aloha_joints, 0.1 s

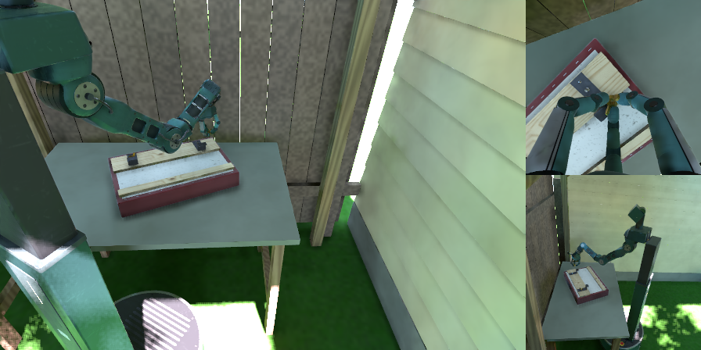R joints 2 40 76 39 -92 111, 644 55 168, 20 0 -98, -28 -96 -6, 13, tips 0 -16 152, 12 7 151, -12 7 151. Torso joints 689. Base. Camera -319 -678 819, 73 35 -59, 46 -89 5
[0.027, 0.705, 1.319, 0.678, -1.600, 1.933, 0.09, 0.000, -0.016, 0.152, 0.012, 0.007, 0.151, -0.012, 0.007, 0.151, 0.689, 0.000, 0.000, 0.000]

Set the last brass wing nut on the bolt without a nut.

[-0.043, 0.823, 1.044, 0.691, -1.646, 1.847, 0.00, 0.000, -0.011, 0.149, 0.008, 0.001, 0.148, -0.009, 0.002, 0.148, 0.689, 0.000, 0.000, 0.000]
